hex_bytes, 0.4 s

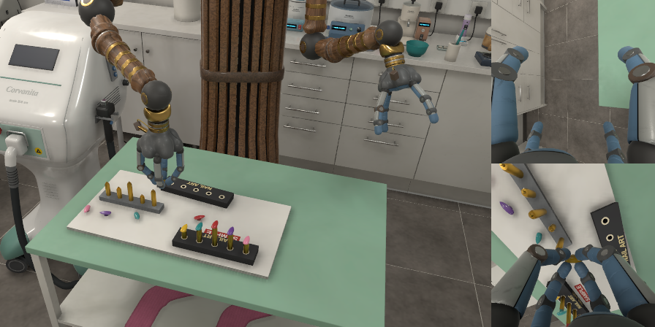R -219 815 1125, 0 100 0, 100 0 1, 18, tips 0 -20 179, 19 0 178, -1 18 179, -18 0 179. L 529 643 1232, 25 82 -52, -91 2 -40, 195, tips 0 110 179, 110 0 179, 0 -110 179, -110 0 179. Base. Camera 1721, 2 55 83, 100 -4 0

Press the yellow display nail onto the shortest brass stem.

7E853F89E7FF7F453CFBE8008008008008008008008008008008008008008057FD800800800000800800800800800800800800800800800800800800800
